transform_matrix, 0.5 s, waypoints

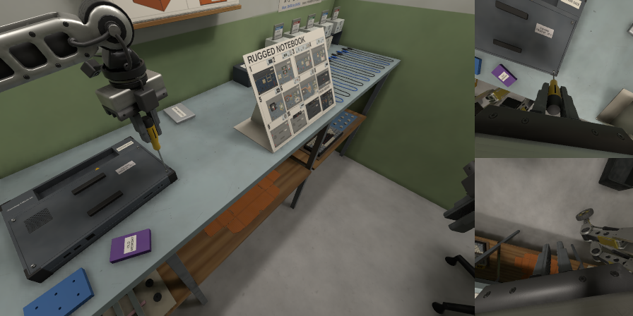R 270 -399 977, 0 0 -100, -95 31 0, 13. L 473 184 1023, 0 0 -100, 82 -57 0, 21. Base. Camera 120 -2 1307, 69 -2 -72, -3 -100 0
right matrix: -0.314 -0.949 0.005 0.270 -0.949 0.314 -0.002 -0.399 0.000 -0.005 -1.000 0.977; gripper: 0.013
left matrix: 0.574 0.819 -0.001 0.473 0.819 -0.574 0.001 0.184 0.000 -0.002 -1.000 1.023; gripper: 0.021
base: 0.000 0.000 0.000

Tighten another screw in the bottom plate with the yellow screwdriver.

left matrix: 0.726 0.687 -0.002 0.473 0.687 -0.726 0.001 0.184 0.000 -0.002 -1.000 1.017; gripper: 0.000
